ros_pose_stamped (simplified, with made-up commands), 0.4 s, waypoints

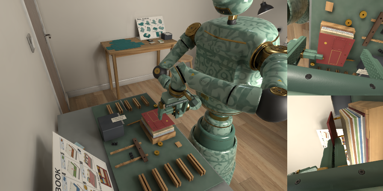R 406 -29 94, 100 0 -3, -3 -1 -100, 2. L 441 111 206, 0 -18 -98, 100 -1 0, 110. Base. Camera 799 627 699, -33 -77 -54, -91 41 -2
right_pose: {position: {x: 0.4060, y: -0.0290, z: 0.0936}, orientation: {x: -0.510, y: 0.506, z: -0.493, w: 0.491}}
right_gripper: {position: 0.0019}
left_pose: {position: {x: 0.4414, y: 0.1112, z: 0.2056}, orientation: {x: 0.707, y: 0.702, z: -0.063, w: 0.062}}
left_gripper: {position: 0.1098}
base: {forward: 0.0000, left: 0.0000, turn_left: 0.000}

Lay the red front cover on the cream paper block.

right_pose: {position: {x: 0.4058, y: -0.0279, z: 0.0883}, orientation: {x: -0.510, y: 0.506, z: -0.493, w: 0.491}}
right_gripper: {position: 0.0000}
left_pose: {position: {x: 0.4411, y: 0.1113, z: 0.2053}, orientation: {x: 0.707, y: 0.702, z: -0.063, w: 0.062}}
base: {forward: 0.0000, left: 0.0001, turn_left: 0.000}
